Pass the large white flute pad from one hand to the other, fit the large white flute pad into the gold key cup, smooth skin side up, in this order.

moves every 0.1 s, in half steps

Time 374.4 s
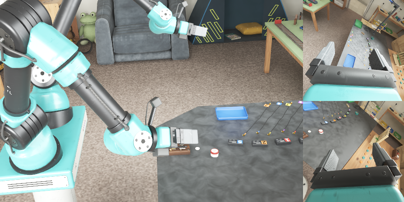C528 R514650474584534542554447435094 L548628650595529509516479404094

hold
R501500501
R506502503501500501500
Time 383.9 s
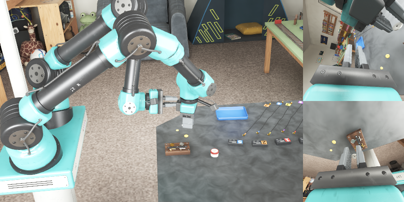C528 R521696566493600500475498403017 L513681586599511508492596474012

R483478500499510501500 L472544445537508499500
R483478500499510504500 L472544448534508499500
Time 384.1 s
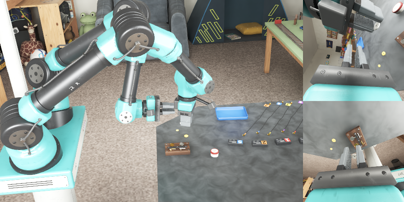C528 R519693566493600499472497404017 L510686580599509507492599488012

R487482499500508503500 L478534459527506501500
R493490499500506503500 L487522473518504501500
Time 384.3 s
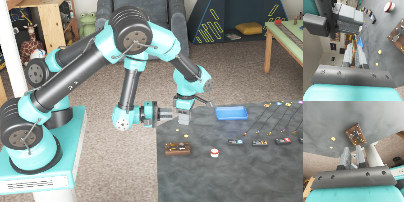C528 R518692566492600500469497405017 L508688577599509506491600496012

R497496500 L494510486
hold
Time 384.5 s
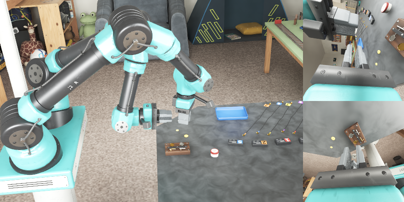C528 R518691566491600500468497405017 L507690575599509506491600500012

hold
R500500500
L503500497
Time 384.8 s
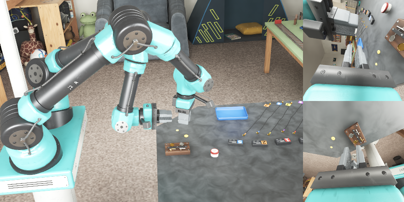C528 R518691566491600500468497405017 L507690575599509505491600499012

L514500483
L526500467
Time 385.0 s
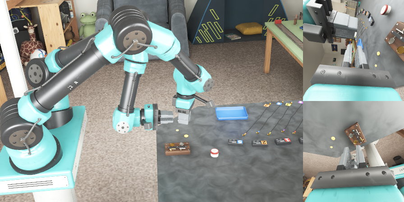C528 R518691566491600499468497405017 L508690574599509505491600499012

L528500468
L524500481
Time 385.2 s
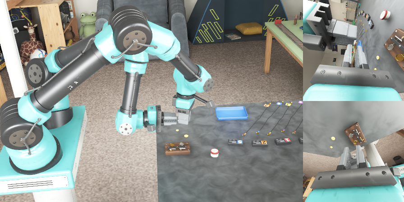C528 R518691566491600499468496405017 L512690570599509506491600499012

L518500493
L513500498
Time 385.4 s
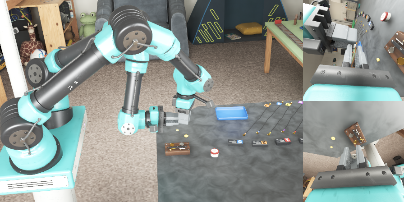C528 R518691566491600499468497405017 L514690569599509506491600499012

hold
hold
L500500500500500500496
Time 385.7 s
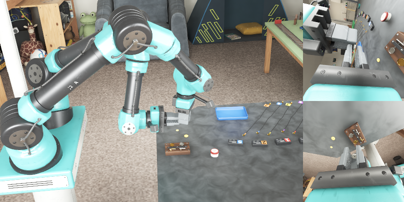C528 R518691566491600499468497405017 L514690569599509505491600499012

hold
hold
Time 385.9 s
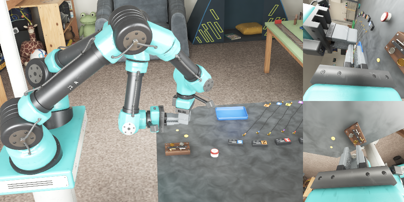C528 R518691566491600499468497405017 L514690569599509506491600499006

L500500500500500500497
hold
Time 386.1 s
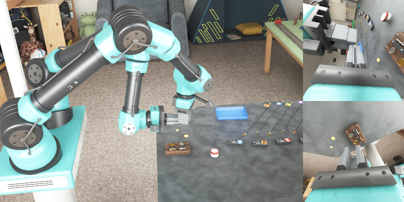C528 R518691566491600499468497405017 L514690569599509506491600499003

hold
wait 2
R500500500500500497507
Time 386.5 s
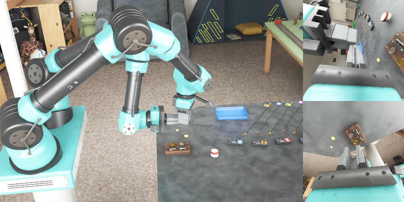C528 R518691566491600499468496405017 L514690569599509506491600499002

hold
R500500500500500500500
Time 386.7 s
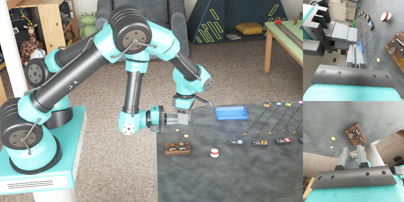C528 R518691566492600499468497405024 L514690569599509506491600499002

hold
R500500500500500500540 L497502500
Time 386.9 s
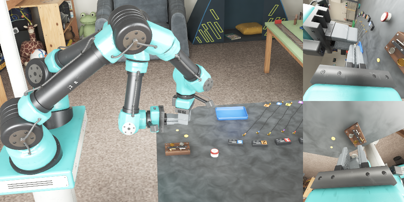C528 R518691566491600499468497405024 L514690569599509506491600499002

R503502500500496500540 L494504500500500503500
R504502501500492500537 L490508499499500510500
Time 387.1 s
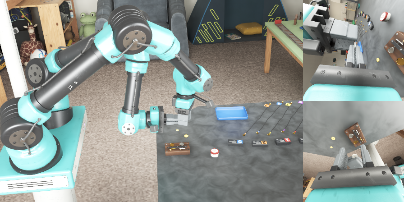C528 R518691566491600499469497405042 L514690569599509506491600499002

R507504501501490501500 L487512499500500517500
R509506503501488501500 L487518502499500524500
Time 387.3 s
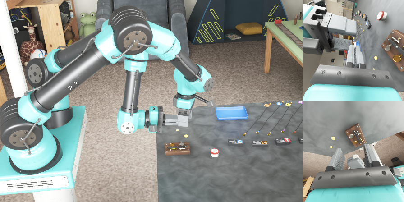C528 R519692566491600499473497404060 L512691569599515506485599499002

R510508501500488500500 L489524503498500528500
R509506503501488499500 L489526503496500533500
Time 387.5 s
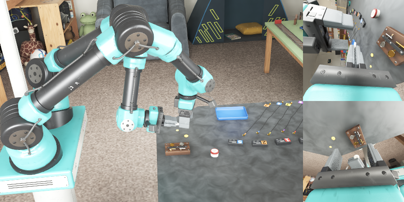C528 R520693566491600499477497403070 L511694569597525505475597499002

R511504503501486499500 L490528502496500535500
R511504503501486501500 L492528503499500535500
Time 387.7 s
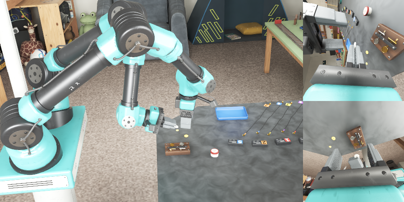C528 R521693566492600499482498402070 L510697570593538505463593497002

R509506503501488501500 L492528503499500535500
R509506503501488499500 L490526502496500535500
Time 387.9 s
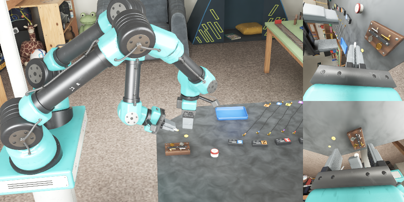C528 R522694566491600500487498401070 L509700570587549505451587498002

R511506503501486499500 L489526503496500535500
R510506501500486500500 L489528503498500534500
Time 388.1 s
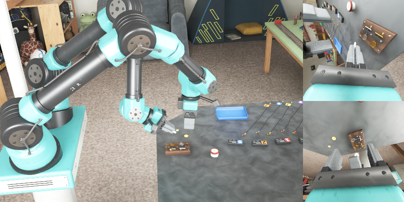C528 R523694567492600500490499400070 L508702570582558505442582497002

R509506503500488500500 L489528503498500534500
R509506503501488501500 L489526503498500534500
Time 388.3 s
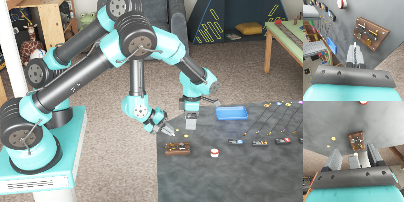C528 R524695567491600499497499400070 L506706570572570504430572496002

R511506503503488500500 L489524503496500535500
R510504501501488499500 L490522502498502531500
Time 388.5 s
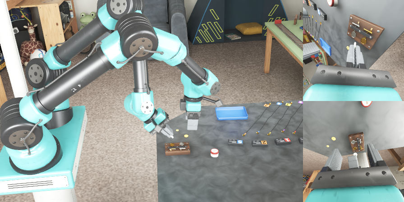C528 R525696567491600500501500400070 L505709571562578504422562495002

R506502503500492500500 L492516500499502521500
R501502501500496500500 L496508502499500513500
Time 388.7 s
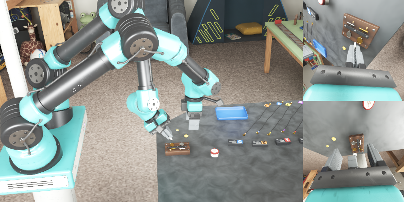C528 R526696567491600499505500400070 L504711571555583503417555496002

R500502500500498500500 L499502501
hold
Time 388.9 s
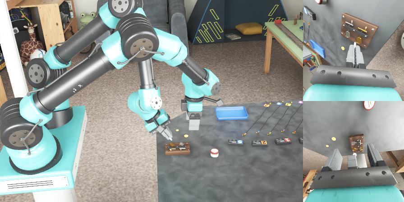C528 R526696567491600499506500400070 L504711571553585503416553495002

hold
hold
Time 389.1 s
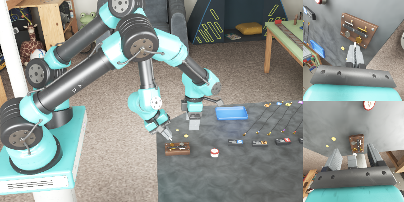C528 R526696567491600499506500400070 L504711571553585503415553495002

L503512500
L507522498
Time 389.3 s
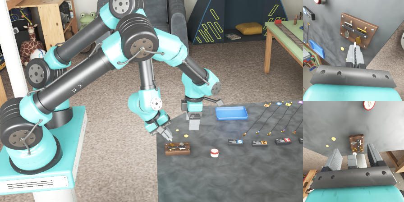C528 R526696567491600499506500400070 L504713571553585503415553496002

L507524498
L504520498
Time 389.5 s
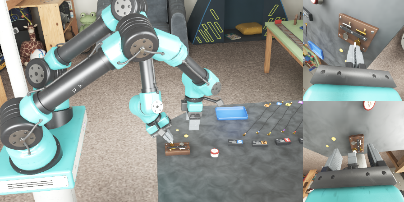C528 R526696567491600499506500400070 L505715571553585503415553495002

L503514500
L503508500
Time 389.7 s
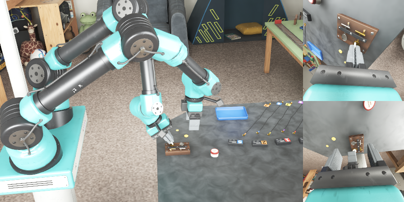C528 R526696567491600499506500400070 L505716571553585503415553495002

L500506500
L500508500
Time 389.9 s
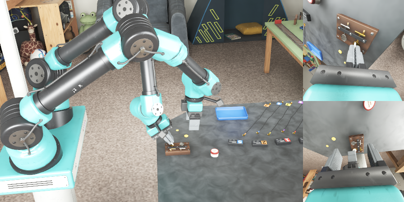C528 R526696567491600499506500400070 L505717571553585503415553495002

hold
hold
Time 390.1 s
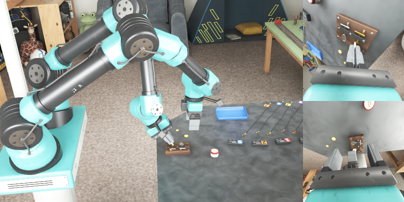C528 R526696567491600499506500400070 L505717571553584503416554495002

L503502500
L504502501
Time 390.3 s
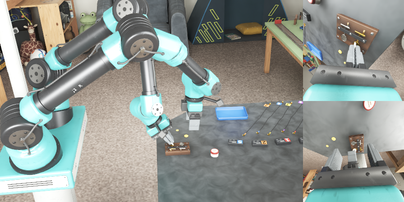C528 R526696567491600499506500400070 L506717571553585503416553495002

L504502501
L504502501500500500506
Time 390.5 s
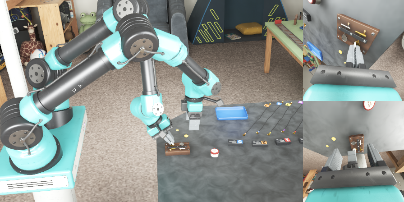C528 R526696567491600499506500400070 L506717571553585503416553495002

hold
hold
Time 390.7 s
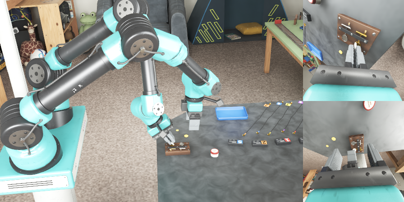C528 R526696567491600499506500400070 L506717571553585503416553495005

L497500500
L494500500
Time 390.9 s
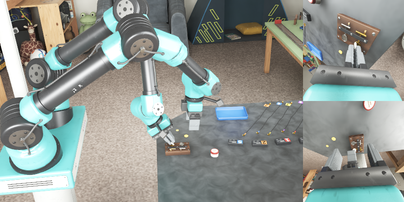C528 R526696567491600499506500400070 L506717571553585503416553495006

L493498499
L493496499
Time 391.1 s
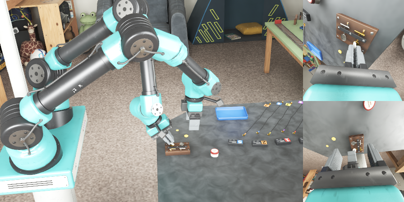C528 R526696567491600499506500400070 L505717571553585503416553495006

L493496499
hold
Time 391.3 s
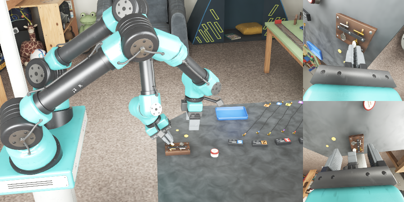C528 R526696567491600499506500400070 L504716571553585503416553495006

L497498500
hold
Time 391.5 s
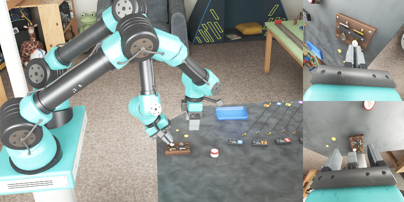C528 R526696567491600499506500400070 L504716571553585503416553495006

L500500500
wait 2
L503504500
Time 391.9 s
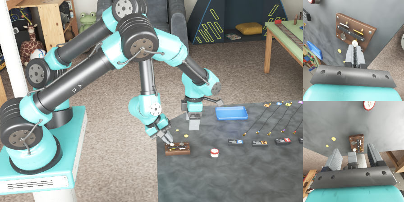C528 R526696567491600499506500400070 L504716571553585503416553495006

L506506500
L508504500
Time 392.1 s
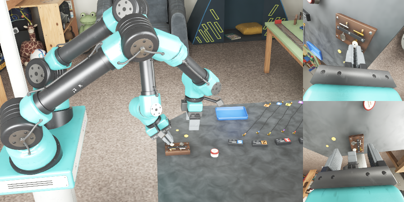C528 R526696567491600499506500400070 L505717571553585503416553495006

L508502500
L510500498
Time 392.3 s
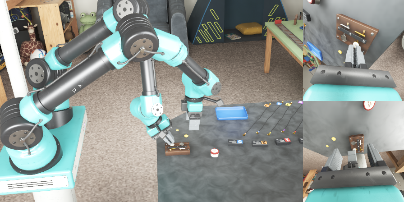C528 R526696567491600499506500400070 L506717571553585503416553495006

L511498497
L515498495
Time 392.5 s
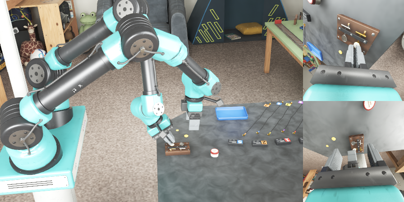C528 R526696567491600499506500400070 L507717571553585503415553496006

L513502495
L507504498
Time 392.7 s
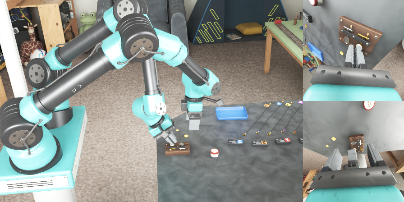C528 R526696567491600499506500400070 L508717570553585503415553495006

L503508500
L503508500
hold
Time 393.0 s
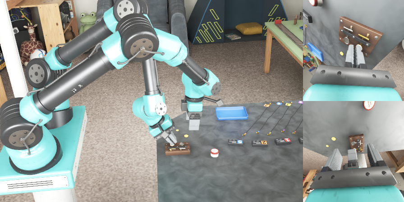C528 R526696567491600499506500400070 L508717570553585503415553495005

hold
L493482499
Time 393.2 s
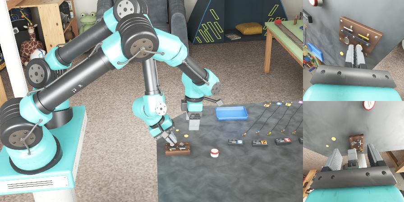C528 R526696567491600499506500400070 L508717570553585503415553495005

L483456498500500500540
L472434498500500500540
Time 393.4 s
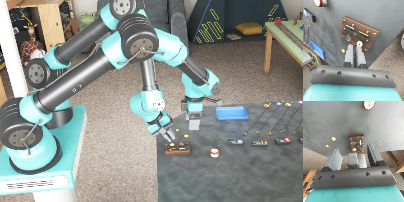C528 R526696567491600499506500400070 L506711570553585503415553495013

L467430499500500500540
L469440498500500500540
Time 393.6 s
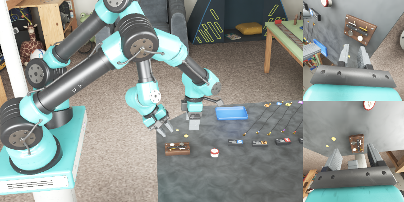C528 R526696567491600499506500400070 L502703570553585503416553495031

L477460498500500500540
L489480500500500500535
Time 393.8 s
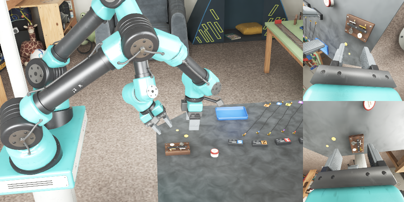C528 R526696567491600499506500400070 L500700570553584503416554495049

L497494500
L500500500
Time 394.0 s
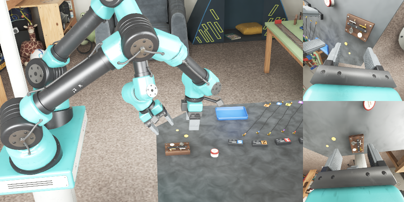C528 R526696567491600499506500400070 L500699570553585503416553495067

hold
hold
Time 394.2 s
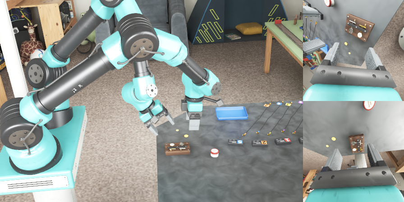C528 R526696567491600499506500400070 L500699570553585503416553495070

hold
hold
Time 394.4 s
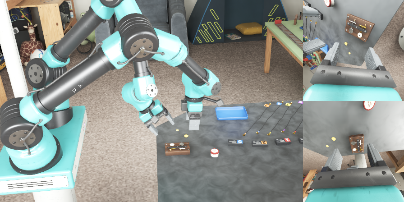C528 R526696567491600499506500400070 L500699570553585503416553495070

hold
hold
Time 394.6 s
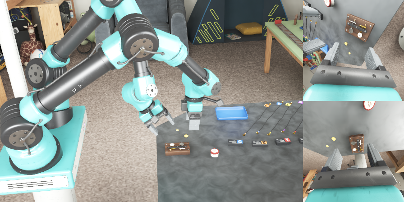C528 R526696567491600499506500400070 L500699570553585503416553495070

hold
hold
